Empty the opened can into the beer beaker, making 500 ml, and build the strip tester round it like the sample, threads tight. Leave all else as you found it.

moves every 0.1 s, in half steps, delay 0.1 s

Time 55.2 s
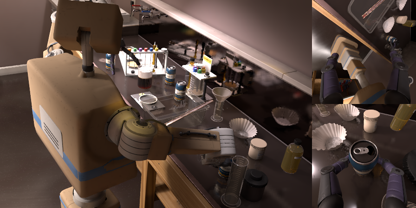C531 R601745547553559561575501434057t500462646i500535646e564661463 L477678635543585469583450477126t500574646i500426647e407622620

Rt500497500i500503500
Rt500495500i500504500
Rt500487500i500514500
Rt500488500
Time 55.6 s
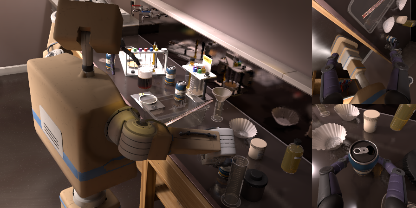C531 R601745546553559561575501434070t500455646i500541646e564661463 L477678635543585469583450477126t500574646i500426647e407622620

Rt500494500i500509500
hold
hold
hold
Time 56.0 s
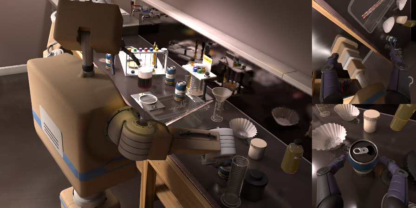C531 R601745547553559561575501434085t500449646i500550646e564661463 L477678635543585469583450477126t500574646i500426647e407622620

R500488498
R500478498
R498464496
R498450496
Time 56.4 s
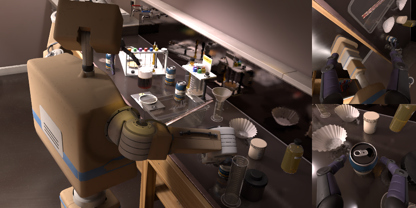C531 R601742547553559561575500434084t500449646i500550646e564660463 L477678635543585469583450477126t500574646i500426647e407622620

R500444498
R500444498
R498460498
R500474496
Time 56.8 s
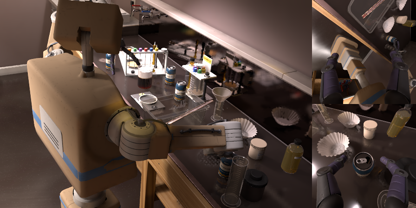C531 R601732547553559561575501434084t500449646i500550646e567652460 L477678635543585469583450477126t500574646i500426647e407622620

R500486498
hold
hold
R500496496
